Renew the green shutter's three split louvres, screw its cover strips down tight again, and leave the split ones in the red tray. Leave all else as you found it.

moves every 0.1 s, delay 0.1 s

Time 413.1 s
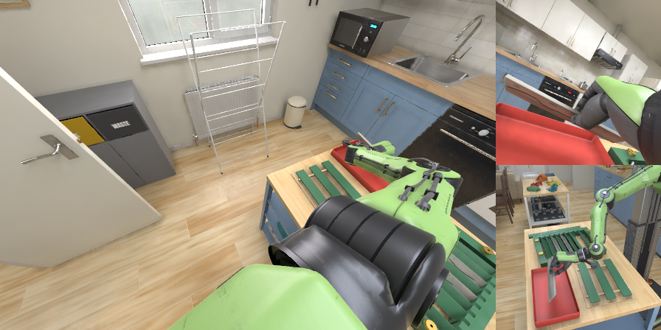C552 R653638380557578526577438514000t516537624i516555625m507545563r490543555e602577301 E465552

hold
R500513500495494503500
R501526500491489506500
R500533498489486507500
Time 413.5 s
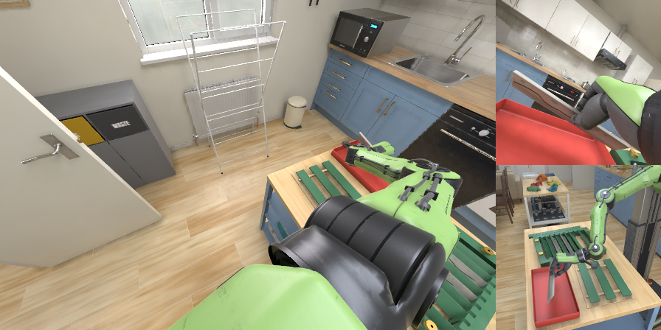C552 R654644380552581525578442523000t516537624i516555625m507545563r490543555e602579299 E465552

R499531498489486507500
R500528499492491506500
R501524501495496506500
R501519502497499505500
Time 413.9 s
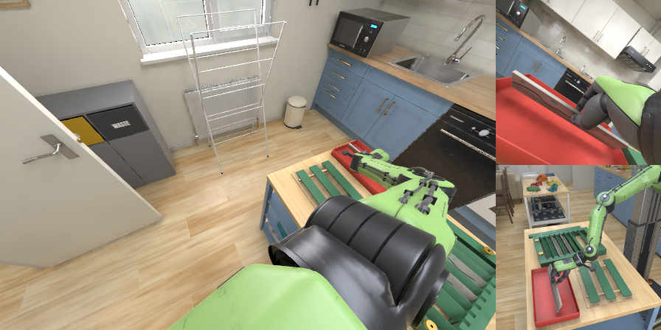C552 R653656379541589522579454540000t516537624i516555625m507545563r490543555e600584298 E465552

R502514500498500504500
R501509499
R500505499
R496503499500500501500
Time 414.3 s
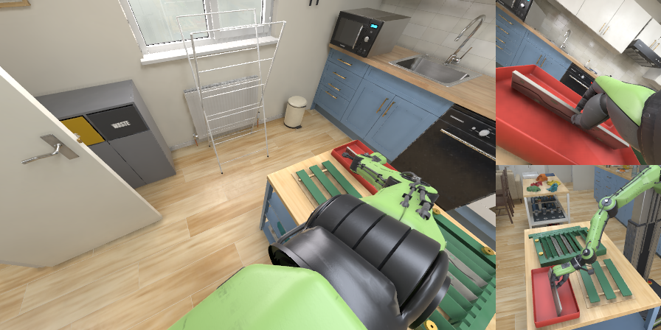C552 R654660379538591520581458541000t516537624i516555625m507545563r490543555e597588299 E465552

R493502498t501507498i501493498
R494501499t500502499i500498499
Rt500499500i500501500
Rt500498500i500502500
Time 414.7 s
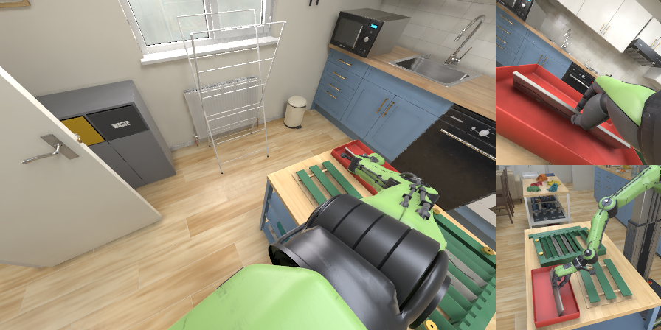C552 R652661379537591520581458541000t516536624i516556625m507545563r490543555e598588299 E465552

Rt500497500i499503500
Rt500496500i499504500
Rt500493500i499507500m500499505r500498504
Ri499507500m500499504r500497506
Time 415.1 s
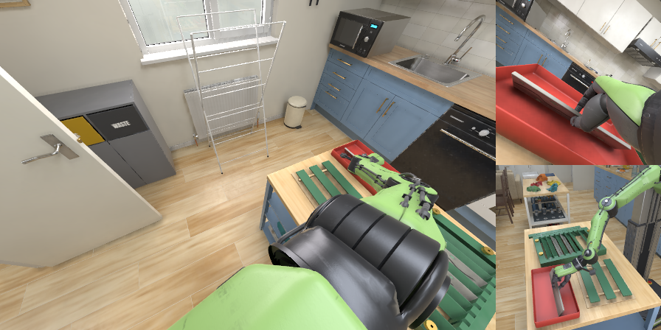C552 R652661379537591520581458541007t515531624i516561625m507544564r490543556e598588299 E465552

Rm500499508r500497507
Rr500499506
R499500499m499501504r500500504
R496500499m499500502r500500503
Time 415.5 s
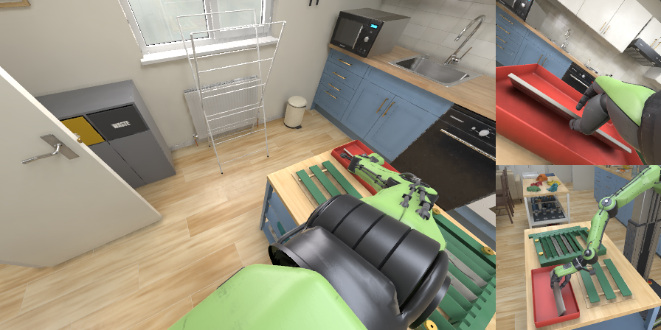C552 R652661379537591520581458541013t515527624i515566625m507543571r490540564e598588298 E465552

R493499499t500495500i500505500m500500502
R494499499t500487500i500513500m500500502
Rt500486500i500514500m500500502
hold
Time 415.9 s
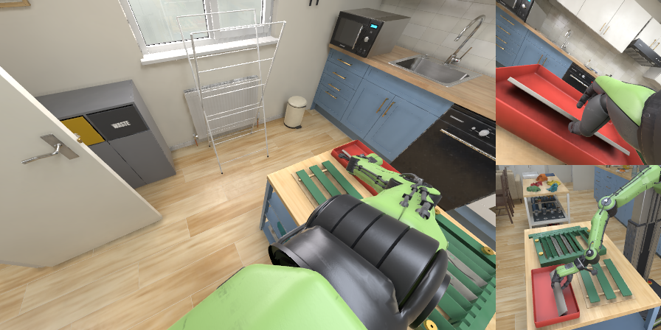C552 R650661379537591520581458541029t515517624i515577625m506543574r490540566e598588298 E465552

hold
hold
hold
hold
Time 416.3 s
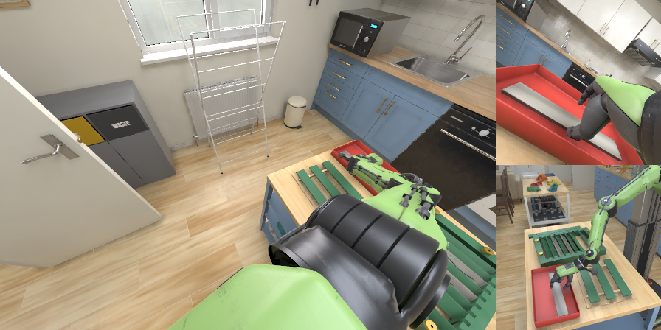C552 R650661379537591520581458541035t515512624i515581625m506543574r490540566e598588298 E465552

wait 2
R499493500501498499500
R498486500502496497500
R500478500502492496500
R497477499502489497500
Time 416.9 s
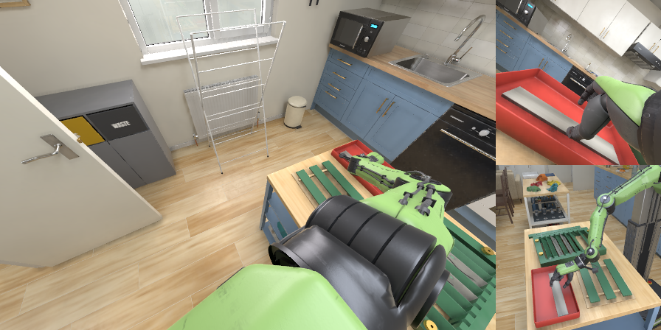C552 R650656379539589524577454545035t515512624i515581625m506543574r490540566e603581296 E465552

R480484497501492497500
R462495494499498496500
R451500492498501496500
R449500489498502497500
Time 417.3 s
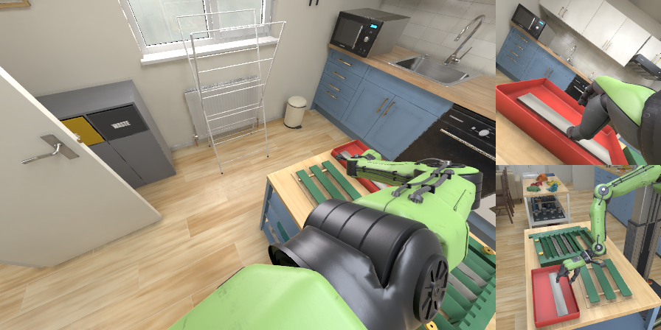C552 R637652377542587526571450550035t515512624i515581625m506543574r490540566e606572297 E465552

R449499487498501499500
R449499486498501501500
R449499487498501502500
R448499488498501504500
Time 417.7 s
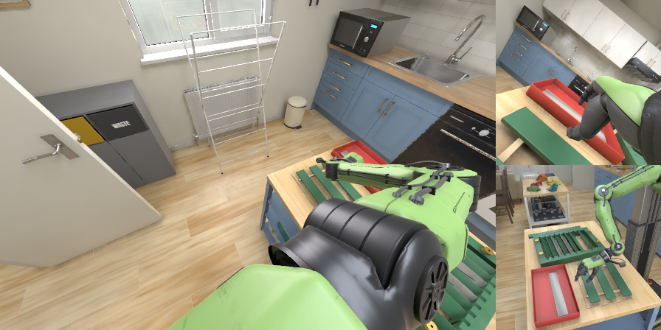C552 R616651371542587524572452550035t515512624i515581625m506543574r490540566e606575296 E465552

R448499489497500505500
R449499489497500506500
R449499489497500507500
R450499488496499508500
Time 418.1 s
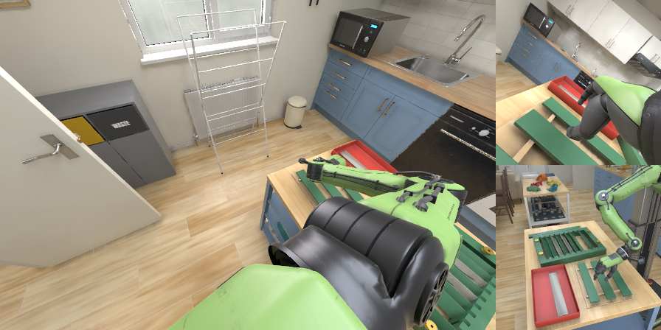C552 R594650366535592520576460551035t515512624i515581625m506543574r490540566e603584294 E465552

R450499488496499509500
R450498489496499509500
R449498489495499510500
R449499489494499510500
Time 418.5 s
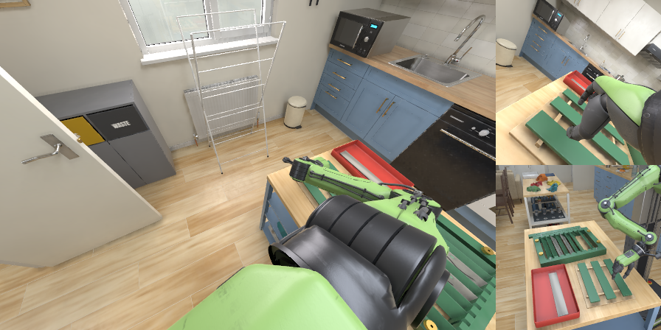C552 R573650361522596515579473555035t515512624i515581625m506543574r490540566e596596291 E465552

R450499489493499510500
R452499490494499510500
R460499492494499509500
R470500494496499506500
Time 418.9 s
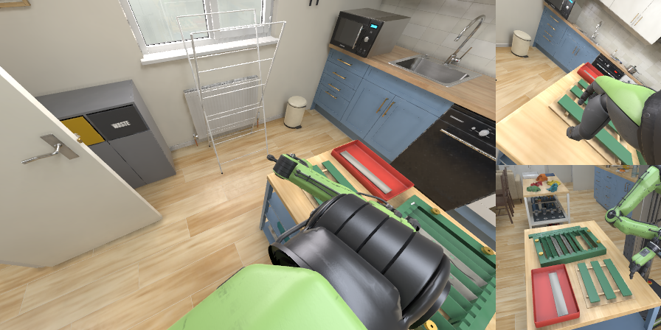C552 R553649356509599506581489557035t515512624i515581625m506543574r490540566e585608290 E465552

R484500496497499504500
R494500498
hold
hold
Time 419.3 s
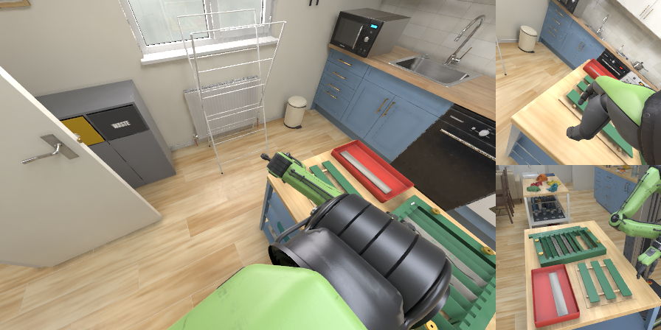C552 R549649355506600504581493558035t515512624i515581625m506543574r490540566e581611290 E465552

hold
R500500500500500500500
hold
R501501500
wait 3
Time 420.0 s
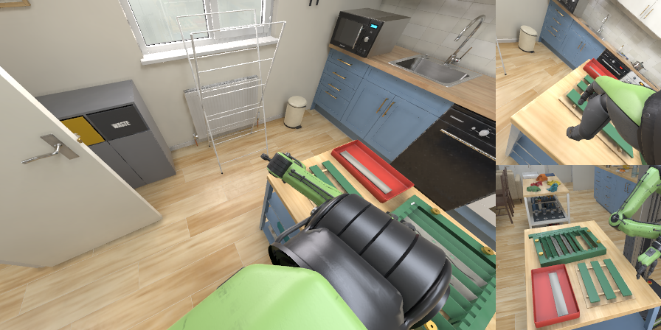C552 R549649355506600504581493558035t515512624i515581625m506543574r490540566e582611290 E465552

B500500495
B500500481
B500500462
B500500446
B500500439
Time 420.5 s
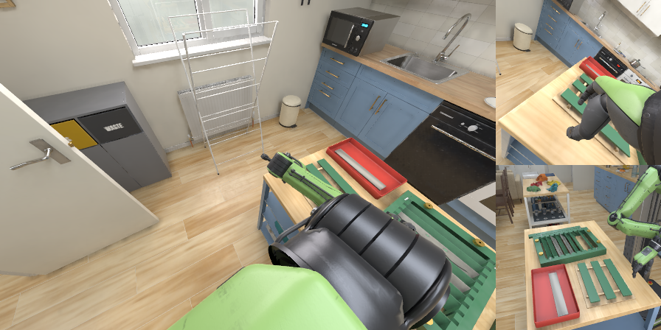C552 R549649355506600504581493558035t515512624i515581625m506543574r490540566e583611288 E465552

B500500440
R500500500 B500500448
B500500464
B500500484
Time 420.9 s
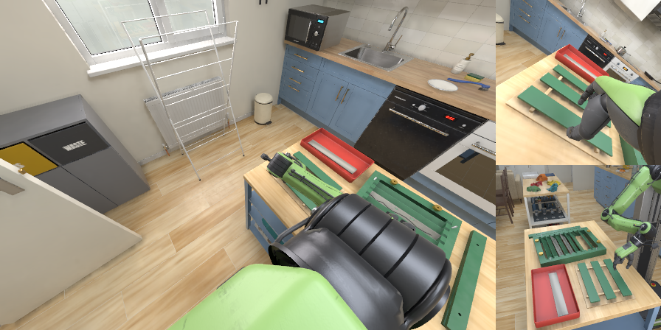C552 R549650355506600504581493558035t515512624i515581625m506543574r490540566e582611289 E465552

R499499501
hold
R499500500
hold
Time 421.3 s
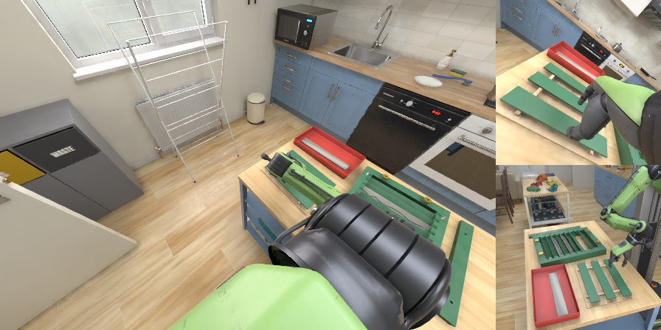C552 R549649355506600504581493558035t515512624i515581625m506543574r490540566e582611290 E465552

hold
hold
hold
R500513501499499501500
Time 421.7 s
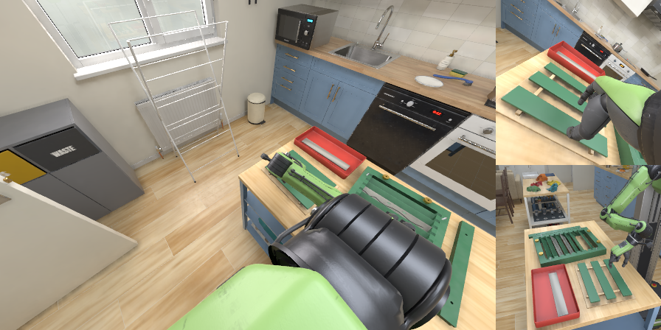C552 R549649355505600504581493558035t515512624i515581625m506543574r490540566e581611290 E465552

R501526503498499503500
R501529502498499503500
R500524501499499503500
R500517500499500502500
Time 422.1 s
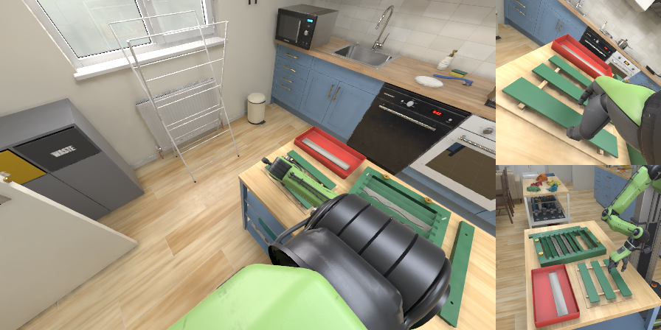C552 R549660356502600501580498560035t515512624i515581625m506543574r490540566e580613287 E465552

R500512500499500501500
R499507500
R499505500500500501500
hold
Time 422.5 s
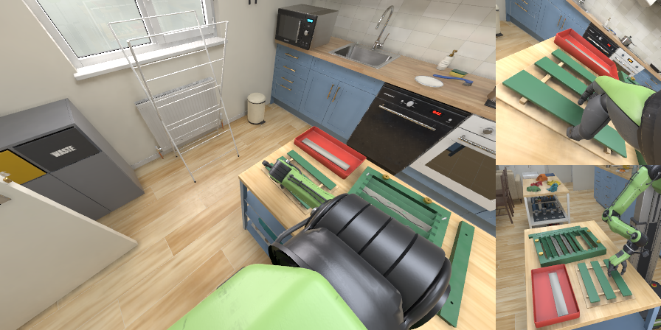C552 R549664356500600500580500560035t515512624i515581625m506543574r490540566e579614286 E465552

hold
hold
Rt500506500i500495500
hold
Rt500506500i500495500
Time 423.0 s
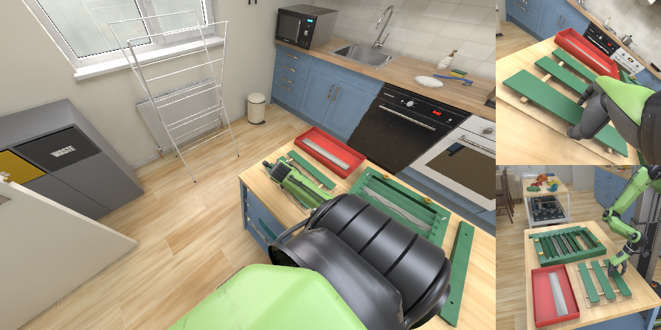C552 R549664356500600500580500560029t515516624i515577625m506543574r490540566e579614286 E465552

Rt500504500i500496500
Rt499500500i500500501
Rt500504500i501496500m500500499r500500499
Rt500509499i501491499m500500497r500500497
Rt501511498i501489498
R500500500m500500497r500500497
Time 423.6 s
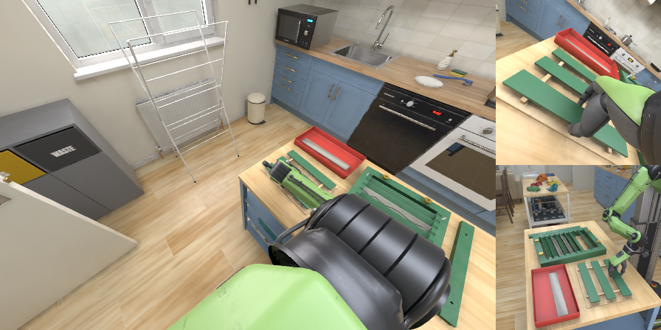C552 R549664356500600500580500560026t515519624i515575625m506543572r490540563e579614286 E465552

Rt501512498i501488498m500500497r500500497
Rm500500497
Rm500500497r500500497
hold
R500498500m500500497r500501497
